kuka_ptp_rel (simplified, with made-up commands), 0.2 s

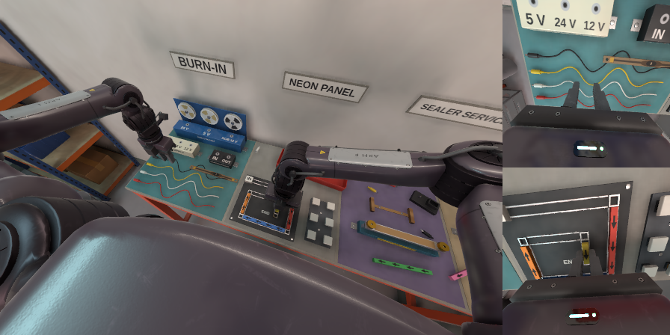R joints 85 11 -110 102 -70 -9 -1, 363 7 862, 0 0 -100, 2 -100 0, 11. L joints 109 89 -122 102 -77 -2 -75, 375 479 923, 0 0 -100, 3 -100 0, 26. Torso joints 775. Base. Camera 121 28 1473, 51 19 -84, 35 -94 0

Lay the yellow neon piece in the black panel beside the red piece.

R: PTP_REL {A1 -0.79, A2 -0.67, A3 0.29, A4 -3.33, A5 -0.42, A6 4.07, A7 -2.89}
R: GRIP(8.2)
L: PTP_REL {A1 -0.03, A2 -0.06, A3 -0.02, A4 -0.09, A5 0.04, A6 0.04, A7 -0.03}
